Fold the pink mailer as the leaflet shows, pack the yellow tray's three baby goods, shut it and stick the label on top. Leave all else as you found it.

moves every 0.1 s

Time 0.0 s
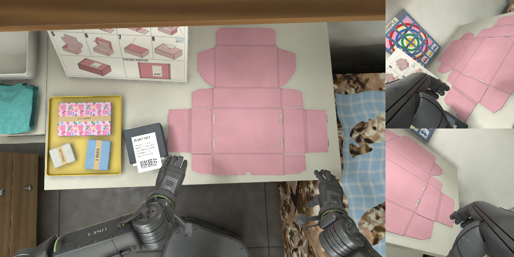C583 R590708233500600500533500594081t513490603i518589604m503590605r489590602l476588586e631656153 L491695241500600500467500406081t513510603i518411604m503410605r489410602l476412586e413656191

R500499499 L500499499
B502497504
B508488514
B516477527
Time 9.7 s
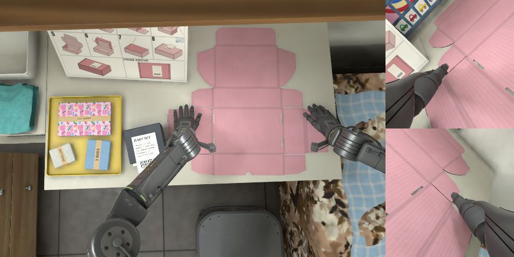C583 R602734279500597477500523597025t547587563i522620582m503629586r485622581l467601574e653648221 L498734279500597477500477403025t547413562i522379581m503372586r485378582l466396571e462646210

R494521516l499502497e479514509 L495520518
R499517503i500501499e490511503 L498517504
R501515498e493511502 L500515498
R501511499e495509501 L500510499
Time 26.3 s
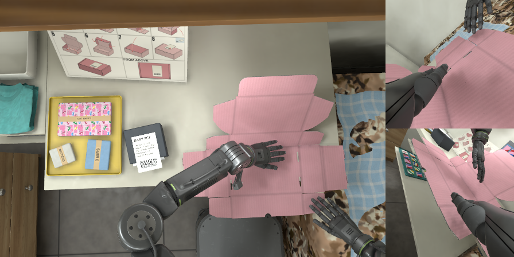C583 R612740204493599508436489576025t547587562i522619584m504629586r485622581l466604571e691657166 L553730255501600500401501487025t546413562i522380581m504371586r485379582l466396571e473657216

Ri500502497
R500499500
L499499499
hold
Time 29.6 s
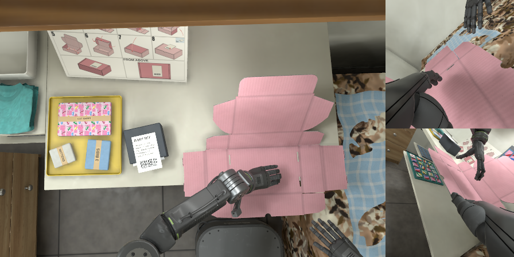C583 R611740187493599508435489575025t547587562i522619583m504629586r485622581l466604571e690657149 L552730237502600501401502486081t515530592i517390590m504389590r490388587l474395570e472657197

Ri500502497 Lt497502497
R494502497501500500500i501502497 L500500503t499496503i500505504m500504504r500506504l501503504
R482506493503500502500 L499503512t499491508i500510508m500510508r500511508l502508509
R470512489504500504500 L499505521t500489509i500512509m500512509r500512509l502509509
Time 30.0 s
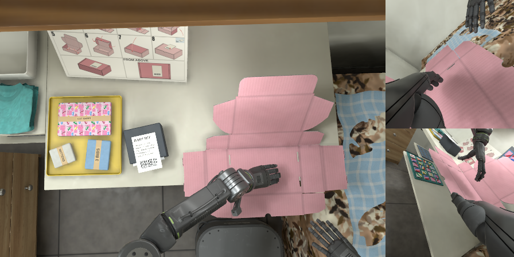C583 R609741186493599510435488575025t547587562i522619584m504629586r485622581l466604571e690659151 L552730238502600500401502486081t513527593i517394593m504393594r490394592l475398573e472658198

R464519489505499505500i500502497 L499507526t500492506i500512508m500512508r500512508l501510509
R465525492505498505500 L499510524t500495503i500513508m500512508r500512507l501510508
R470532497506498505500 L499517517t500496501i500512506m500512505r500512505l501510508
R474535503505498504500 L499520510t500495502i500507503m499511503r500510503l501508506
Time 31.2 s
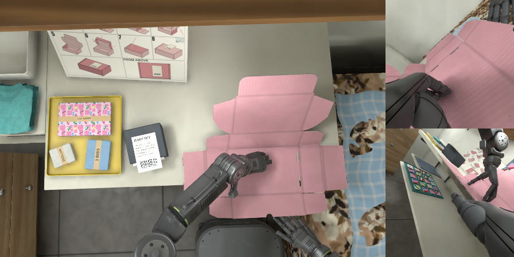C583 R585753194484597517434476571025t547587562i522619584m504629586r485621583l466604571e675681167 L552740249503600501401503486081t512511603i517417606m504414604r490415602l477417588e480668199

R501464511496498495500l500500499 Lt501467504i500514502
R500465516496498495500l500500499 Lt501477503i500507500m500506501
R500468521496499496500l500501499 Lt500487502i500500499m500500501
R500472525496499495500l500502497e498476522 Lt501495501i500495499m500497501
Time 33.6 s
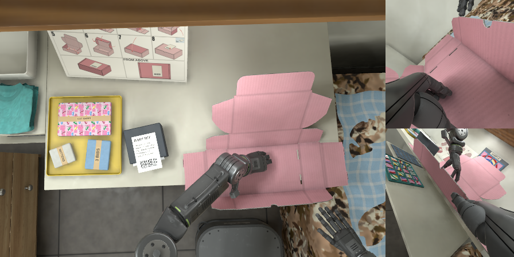C583 R612738197486597522448474581025t547587562i522620583m504629586r486619585l467602574e690658149 L552739249502600501401502486071t512503605i517421607m503418605r490415602l477416588e480667199

R542497514502514501500l500499500 Lt501495501i500499499m501500500
R532496525502516500500r500500499 Lt501496501i500498499
R517495538502518500500r499504495l499502497 Lt501498501i501497499m500499501
R503493548502519500500 Lt501499501i501496499
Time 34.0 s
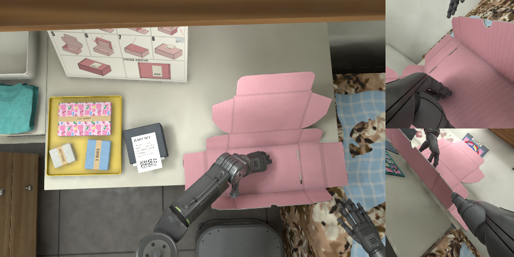C583 R627737205490596527466471590025t547587562i522620583m504629586r486617588l467600576e691654146 L552739249502600501401502486071t511503605i517421607m503418605r490415602l477416588e480667199

R496493554503519500500
R493493549502516500500e490520530 Lt501497500i500498499
R495496531502510500500l500502497e492512522 Lt501496501i500499499m500500501
R496497514 Lt501495501i500499499
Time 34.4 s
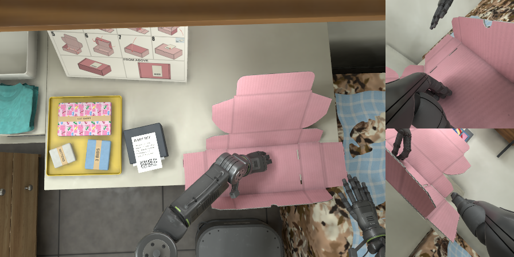C583 R626735222494595530484469594025t547587562i522620583m504629586r485619585l467601574e688660156 L552739249502600501401502486071t512503605i517421607m503418605r490415602l477416588e480667199

Lt501496501
hold
Ri500501498 Lt501495501
R499500500t501500500r500501498l500499500 Li500499499
Rt516487505i499500500m500498501
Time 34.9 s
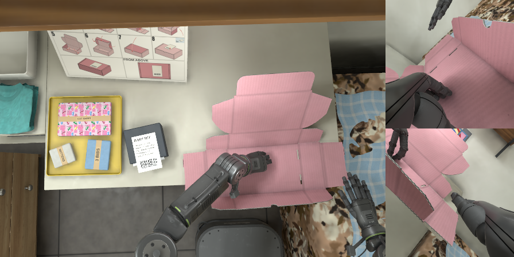C583 R626734223495595531485468594025t547587562i522619583m504629586r485619586l467601575e688661156 L552739249502600501401502486071t512503605i517422607m503417605r490415602l477416588e480667199

Rt525461519i498498502m500494504r501502497l501500499
Rt513432531i496493506m500490504r502498501l503503497
Rt478414529i497494504m500486503r504492503l505505495
Rt444418512i498497501m500491501r503495501l506504495
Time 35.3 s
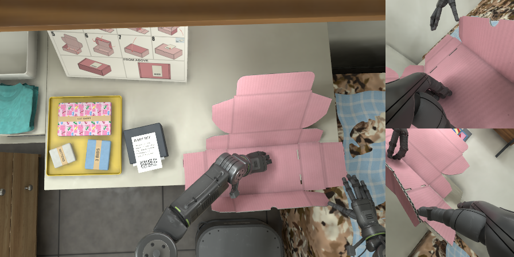C583 R626734223495595531485468594077t565525593i519613590m504617591r488615589l470602574e688661156 L552739249502600501401502486071t512503605i517422607m503417605r490415602l477416588e480667199

Rt448444496r502497499l504504495
Rt468472489i500499500m500497500r500502496
Rt493489493r500499499
Rt498497497r500499499
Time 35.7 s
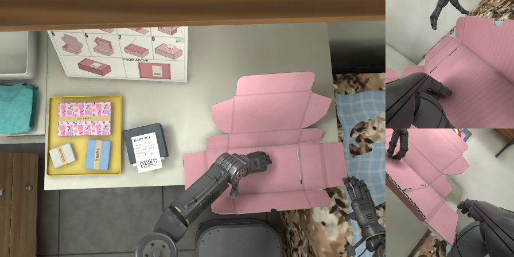C583 R626734223495595531485468594081t514469591i518611590m504611591r489612588l474605570e688661156 L552739249502600501401502486071t512503605i517422607m503417605r490415602l477416588e480667199

R496499502500501501500t499503502i500493505m500494504r500493505l502497504
R488499505501501503500t498509507i500488509m500489508r500488509l502492509
R480498509502502505500t499511508i500486510m500488509r500488509l502491509
R475498510502502506500t499509506i500487508m500488508r500488508l501490509
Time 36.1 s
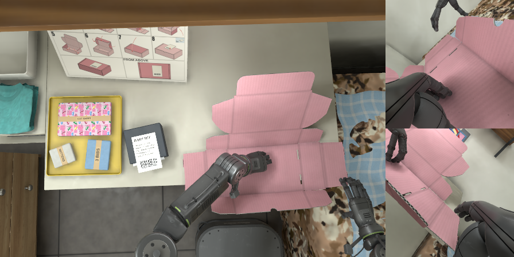C583 R622734224492594532487467594081t513476596i518600598m504601598r489601596l476598577e687663158 L552739249502600501401502486071t511503605i517422607m503417605r490415602l477416588e480667199

R474497510503502506500i500487507m500488507r500488507l501490508
R474497509503502506500t500504502i500488505m500488504r500488505l500490508
R475497513503502505500t500505502i500489503m500488502r500488502l500490506
R478499523t500506504i500491502m500489501r500489500l500490505
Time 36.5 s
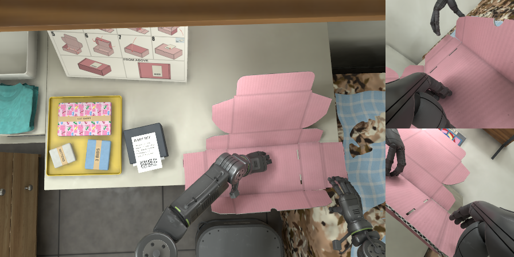C583 R613733228486592536492463593081t513483600i518585605m504586605r489586602l476586587e683668163 L552739249502600501401502486071t511503605i517422607m503417605r490415602l477416588e480667199

R481498532500500501500t500507504i500490501m499488501r500488500l501491504
R483494537497500500500t500508503i500488500m499487500r500488500l500490503e485504528
R482491537494500500500t501499499m500489500r500494500l500495501e484499531
R477491535489500499500i500498500m500495500r500495500l500496500e481495536
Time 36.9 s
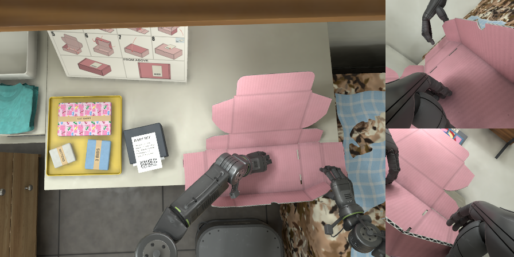C583 R608732238486593534493465593071t511490603i518573606m503573605r490573602l477572592e678670173 L552739249502600501401502486071t511503605i517422607m503418605r490415602l477416588e480667199

R471494528485500499500i500497500m500497500r500496500l499500499e476495539
R465498518482500499500t500512504m500499500r500494500l499498499
R461503506483500499500t500515505i500496500r500498500l499502498
R461507493486500499500t500515504i500496499m500498499
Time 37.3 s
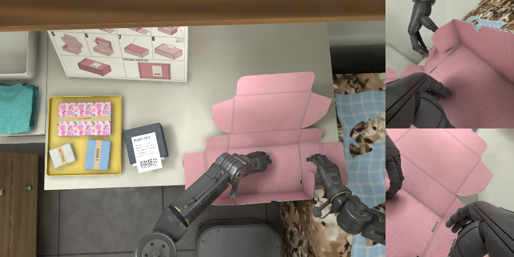C583 R598731247486598516493482598065t512491604i518569606m503569605r490568602l477567593e669669186 L552739249502600501401502486071t511503605i517422607m503418605r490415602l477416588e480667199

R464510482491500499500t501510502
R469513473t502510501i500495499m500497499r500501500
R477514471t503508500i500495500m500497500e488513503
R487510479t502507500
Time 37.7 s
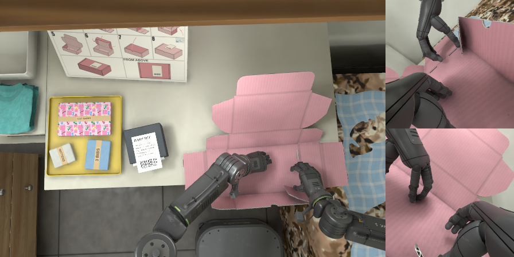C583 R585735239488599506492493599044t511508606i518563605m503566604r490569602l477570591e662674190 L552739249502600501401502486071t512503605i517421607m503417605r490415602l477416588e480667199

R500502495t502506499i500497500m500498500
R518491516t501507499i500497500
R535485530499500499500t501507499m500499500 Lt501494501m500501500
R549488532495500496500t500498499i500505501m500501501r500497500l500497500
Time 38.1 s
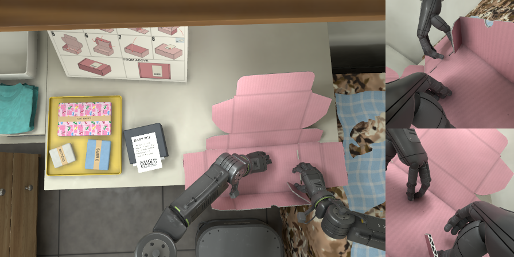C583 R589734241488599506492493599032t513517605i518559605m503564604r490569602l477570591e665671189 L552739249502600501401502486071t511503605i517421607m503417605r490415602l477416588e480667199

R549494525493501494500t500493499i500509501m500505501r500501500l500501500
R533498514i500508500r500501500l500501500 Lt501495501
R515499506m500503500 Lt501496501i501498499
R503500501499500499500 Lt501497501m500500501
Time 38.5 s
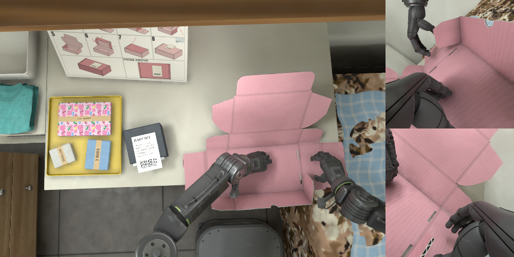C583 R602732248493600500493500600045t513511604i518568605m503568605r489569602l477570591e669666187 L552739249501600501401502486071t511503605i517421607m503417605r490415602l477416588e480667199

Lt501498500
R499500500 Lt501497500
Lt501495501i500499499
Lt501496501i500498499
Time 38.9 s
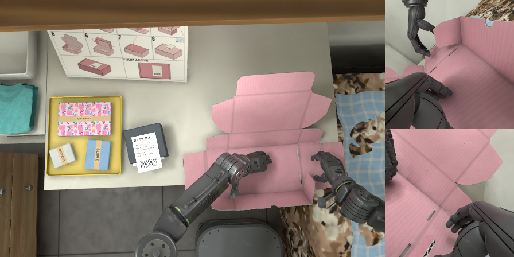C583 R602732248493600499493500600046t513510604i518568605m503568605r489569602l477570591e669665187 L552739249502600501401502486071t511503605i517422607m503417605r490415602l477416588e480667199

R506500505498500499500 Lt501499501i500497499m500499500
R523501515493499497500e500488505 Li500496499
R538503527488499494500e498483509 Lt501498500i500497499
R544503537485500493500 Lt501496501i500499499m500500501
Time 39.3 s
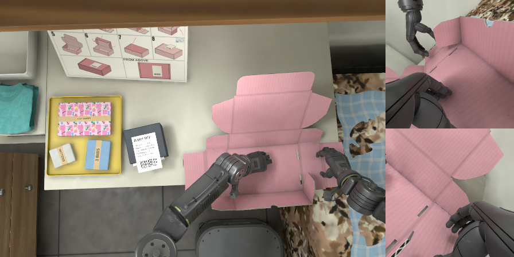C583 R609733252497600492492508599046t513510604i518568605m503568605r490569602l477570591e669662188 L552739249502600501401502486071t511503605i517421607m503417605r490415602l477416588e480667199

R537503545484500494500
R520502555485500496500 Lt501497501i501498499
R499502555486500498500 Lt501497501
R475502546488500499500 Lt501495501i501498499
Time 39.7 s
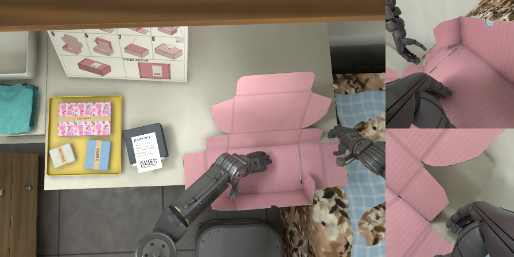C583 R619734267502597475493525597046t513510604i518568605m503568605r490569602l477570591e657661199 L552739249502600501401502486071t511503605i517422607m503418605r490415602l477416588e480667199

R463502525492500499500 Li500499499
R467502496496500499500
R479499474e510495496 Lt501494501m500501500
R488493463502500500500e528489489 Lt501493501i500500499
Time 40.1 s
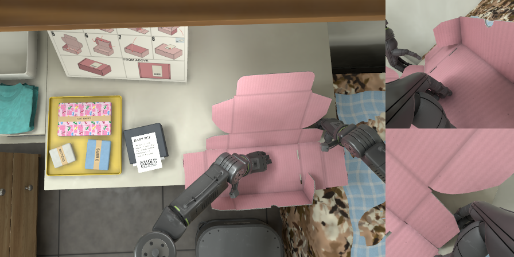C583 R608734272503594466493534594046t513510604i518568605m503568605r489569602l477570591e647662204 L552739249502600501401502486071t512503605i517422607m503417605r490415602l477416588e480667199

R488488461504500500500 Lt501492501
R482487462508500501500 Lt501493501
R474490466511499501500 Lt501495501i500497499
R467493475514499501500 Lt501497501m500500501
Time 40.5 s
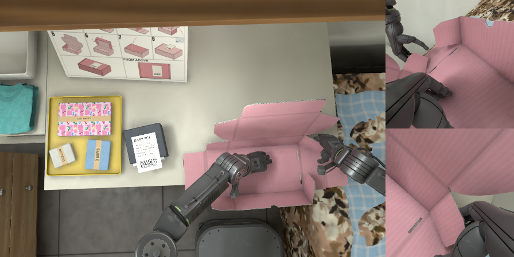C583 R603730259502597475493525596046t513510604i518569605m503568605r489569602l477570591e657658199 L552739249501600501401502486071t512503605i517422607m503417605r490415602l477416588e480667199

R462499484513499501500 Lt501499501i501496499m500499501
R460504496511500501500 Lt501500500i501495498
R461510506507500501500 Lt501498501i501496499
R465516515i500499501 Lt501497501i500497499
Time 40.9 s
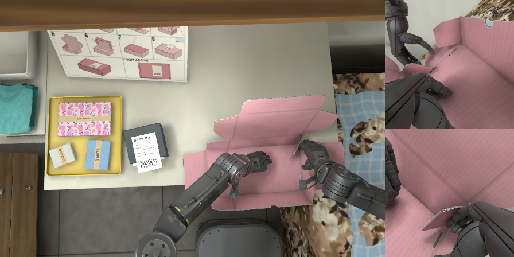C583 R590731257501599488493512599046t513510604i517568605m503568605r490569602l477570591e653662201 L552739249502600501401502486071t511503605i517421607m503417605r490415602l477416588e480667199

R473518518 Li500498499
R484513513e478505509 Lt501495501i500499499m500501500
R496503503 Lt501493501i500500499
R509492492i501502499
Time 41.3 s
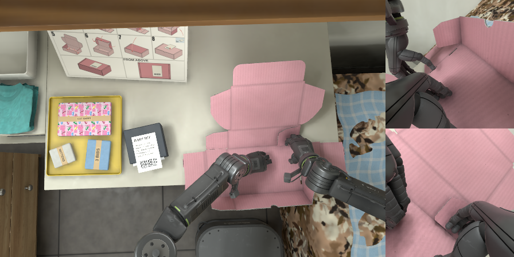C583 R583736261501599489493511599045t513510604i517566606m503568605r490569602l477570591e645664204 L552739249502600501401502486071t511503605i517422607m503417605r490415602l477416588e480667199

R518486486
R525484485i500502499 Lt501494501
R529488488i500502500 Lt501496501i501498499
R532492493 Lt501497501i501497499m500500501
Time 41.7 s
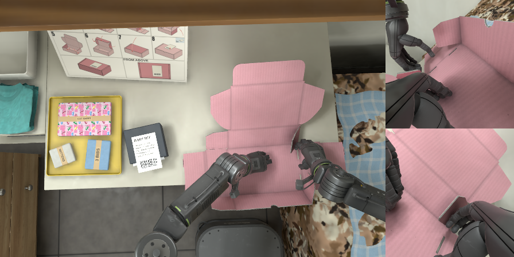C583 R591731256501599490493510599046t513510604i518568605m503568605r490569602l477570591e654661200 L552739249501600501401501486071t511503605i517422607m503417605r490415602l477416588e480667199

R534496497501500500500 Lt501498501i501496499
R535498500503500500500i500499500 Li500497499
R531499501 Lt501496501i500498499m500501500
R519500501502500500500 Lt501494501i500499499
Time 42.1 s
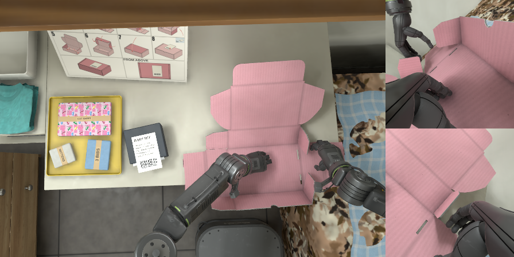C583 R603730256500600492493508599046t513510604i518568605m503568605r490569602l477570591e663660195 L552739249502600501401502486071t511503605i517422607m503417605r490415602l477416588e480667199

R508500500
hold
Lt501495501
Lt501496501i500497499m500500501
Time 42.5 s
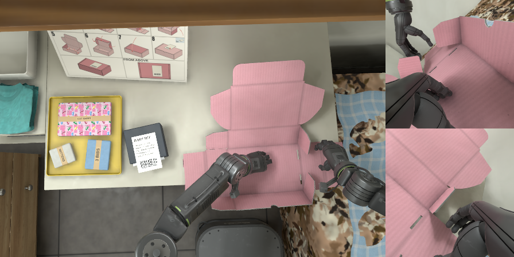C583 R605730256500600493493507599046t513510604i518568605m503568605r490569602l477570591e665660193 L552739249501600501401501486071t511503605i517422607m503417605r490415602l477416588e480667199

R504498496501497500500t500496500i500504500m500504500r500504500l500504500e505495497 L498505498t501497501
R518493488505489500500t500490500i500510500m500510500r500510500l500509499e522490482 L498498498t501500500i501494499m500498501r500499500l499498499
R528485481507480501500t500485500i500514500m500515500r500514500l500512497 L491492497500498499500t501505499i501491498m500495501r500496500l499496498e489493497
R526474481506472502500t500483499i500513500m500517500r500515500l500512495 L473489494500491498500t501508498i501490497m500494500e472487490
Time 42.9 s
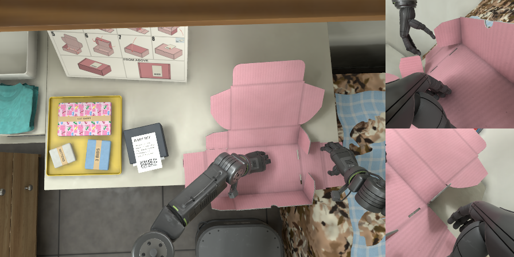C583 R610728254501600497481503598064t513501605i518578605m503578605r489578602l476579590e671657188 L551739249502600501401502485074t512503605i518418606m503415606r490413602l476415587e479666199

R516468484504467502500t500486498i500513498m500515499r500512499l501508496 L456488491501484496500t501508498r500497500e457483481
R504468491502465501500i500509498r500509498 L445489489501479495500e450484473
R495472497501465500500l500503498 L443492489502477495500i500497499
R490475501500465500500i500502499m500501499l499503498 L447494489502475496500
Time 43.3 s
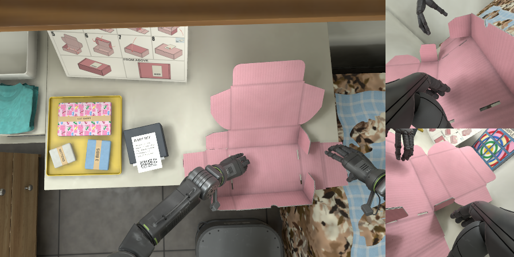C583 R614717250500600501443499582081t513488603i518591603m503592605r489591601l477587586e678649181 L534735246506600504407507463081t513510603i518414605m503411605r490410602l476413586e462660190

R487477502500465501500t500499499r500501500l499503498 L453496488502474496500
R487477502500465501500l500502499 L459495487502474495500
R483480502500465501500 L463495486503474495500
R473483501500464500500l500502498 L464496485503473495500
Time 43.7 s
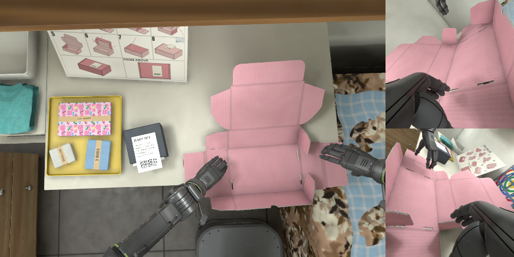C583 R608709251499600500412499547081t513487602i518591603m503592604r489593601l477589585e676646185 L517733241510599510427514433081t513511603i518412605m503411605r490410602l476413586e450655179

R461490501500465500500 L468498484503473496500
R448496501500468500500l499502499 L477499479504473497500
R441507501500473501500l499503498e458512536 L488500474506474497500
R441519501500479501500e455513534 L495500471507474498500
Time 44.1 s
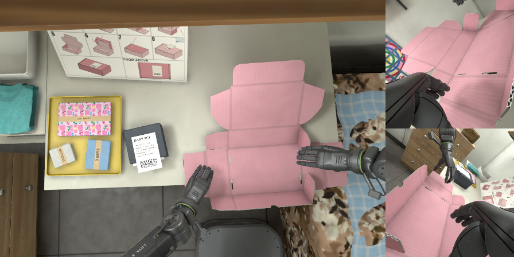C583 R590708251499600500401499510081t513487602i518591603m503592604r489593601l477590585e664649196 L510733233510598518453521414081t513511603i518412605m503411605r490410602l476413586e442665162

R449533501500486501500 L498500470507474498500
R463547501501493500500l500501499 L499500469507474498500
R477557500 L499499468507475498500
R490563499501500500500 L500499468507475498500
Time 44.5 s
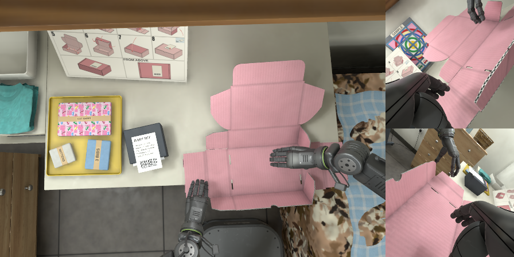C583 R577725252499600499400499501081t513487602i518591603m503592604r489593601l477588585e651658203 L509733223504596529482529406081t513511603i518412605m503411605r490410602l476412586e441671152

R498559499 L500500471506478498500
R502544499l499502499e487524498 L500500481504486498500
R502528499
R501517499
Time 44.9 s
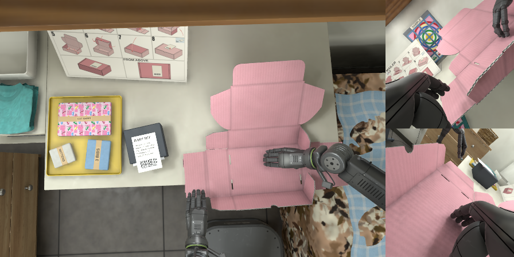C583 R576740252498600500400498501081t513487602i518591603m503592603r489593601l476590585e645667203 L509732217502594534498534406081t513511603i518412605m503411605r490410602l476412586e442675148

R501513499l500501499 L501501499
hold
Rm500503500
Rt500506502i500497501m500501501
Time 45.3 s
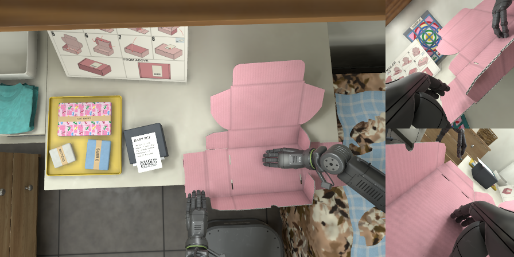C583 R576740252498600501400498501081t512486601i518591603m503592603r489593601l477588586e645668203 L509733216501594534498534406081t513511603i518412605m503411605r490410602l476413586e443675148

Rt500512503i500495502m500500501
Rt500518504i499492502m500498501
Rt500517504
Rt500515503i500495501
Rt500514503 L501500502
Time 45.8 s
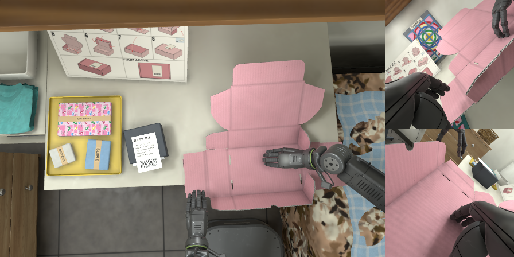C583 R576740252498600501400498501081t513487602i518588604m504592602r489593601l477588586e645668203 L509733216501594533498533406081t513511603i518412605m503411605r490410602l476412586e443676148

L501500503
hold
hold
Rt500512503i500497501m499496503
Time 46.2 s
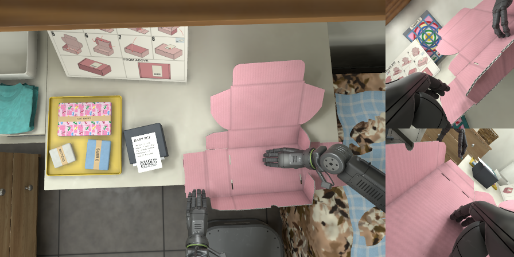C583 R576740252499600501400499501081t513488602i518588604m504593602r489593601l477588585e645668203 L509733217501594533498533406081t513511603i518412605m503411605r490410602l476413586e443676149

Rt500508502i500499501m499497502
Rt500505501i500501500m499498502 Lt500499500i500501500m500501500r500501500l501501500
Rt500503501 L513501500502497496500t500494501i500507501m500506500r500507500l501505503
Rt500502501 L531503501505494490500t500489501i500512501m500512500r500512500l501507504
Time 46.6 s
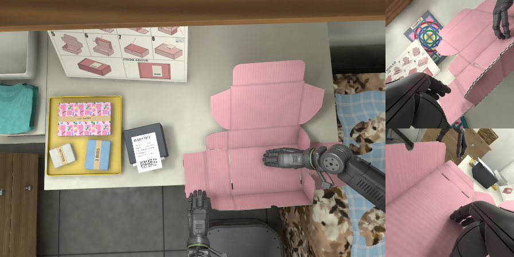C583 R576740252498600501400498501081t513487602i518589604m504592603r489593601l477589585e645668203 L511733217503594535500535406078t513507604i518418607m503414605r490415602l477415587e443677149

Ri500502499m500499501 L537504510505494489500t500487501m500512500r500512500l500505503
Rt500504501i500501500 L529504524t500487500m500512500r500512500l500506503e521525519
Rt500503501 L518499534499499497500t499490500i500506499m500510500r500506500l500508502e517512525
Ri500501500 L512492539496500499500i500507499m500505500r500505500l500509502e513503528
